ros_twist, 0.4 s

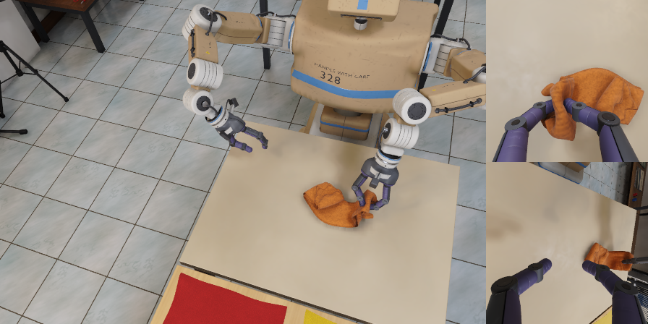R 458 -208 903, -13 57 -81, 0 82 58, 43, tips 0 -30 146, 0 29 146. L 526 124 849, 36 -18 -91, -18 -98 12, 2, tips 0 2 143, 0 -16 144. Base. Camera 1154 95 1894, -52 -26 -81, -33 94 -9

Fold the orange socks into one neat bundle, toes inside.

right_twist: {linear: {x: 0.000, y: -0.001, z: 0.000}, angular: {x: 0.00, y: 0.00, z: 0.00}}
right_gripper: {position: 0.043}
right_thumb: {thumb_x: 0.000, thumb_y: 0.000, thumb_z: 0.000}
right_index: {index_x: 0.000, index_y: 0.000, index_z: 0.000}
left_twist: {linear: {x: -0.028, y: -0.150, z: 0.049}, angular: {x: -0.24, y: 0.11, z: -0.45}}
left_gripper: {position: 0.000}
left_thumb: {thumb_x: 0.000, thumb_y: 0.000, thumb_z: 0.000}
left_index: {index_x: 0.000, index_y: 0.000, index_z: 0.000}
cmd_vel: {linear: {x: 0.000, y: 0.000}, angular: {z: 0.000}}
